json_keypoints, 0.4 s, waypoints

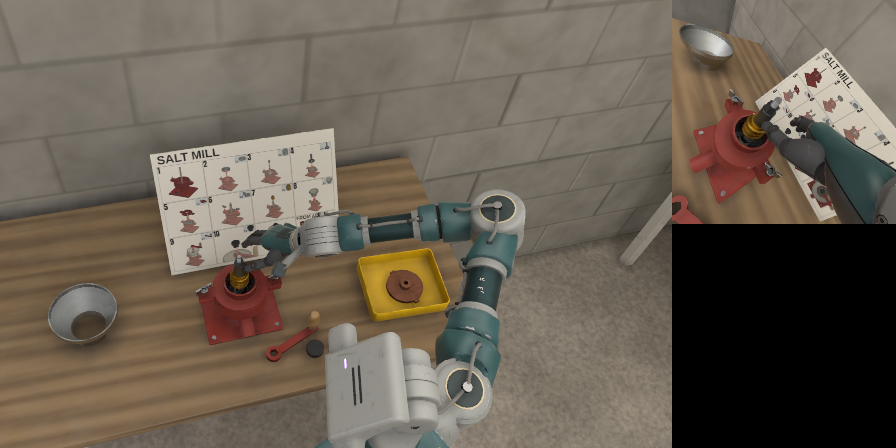R 542 -180 921, -2 1 -100, 98 19 -2, 42, tips 72 76 95, 26 131 109, 6 136 117, -16 88 122, -28 61 101. Base. Camera -87 302 2153, 42 -43 -80, -61 -78 10
{"arm": {"points": [544.5, -181.8, 1040.6, 511.2, -186.1, 921.3, 572.4, -174.4, 920.0], "thumb": [71.8, 75.8, 95.3], "index": [26.5, 130.6, 108.7], "middle": [5.5, 135.7, 117.3], "ring": [-15.7, 88.1, 121.7], "little": [-27.8, 61.4, 101.3]}, "base": [0.0, 0.0, 0.000]}

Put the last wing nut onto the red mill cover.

{"arm": {"points": [542.8, -182.0, 1041.5, 519.6, -184.4, 922.0, 560.7, -176.6, 921.2], "thumb": [57.5, 93.1, 83.5], "index": [19.5, 118.7, 118.5], "middle": [3.5, 128.5, 120.1], "ring": [-17.6, 136.0, 105.7], "little": [-41.0, 116.1, 91.4]}, "base": [-0.4, -0.2, -0.003]}
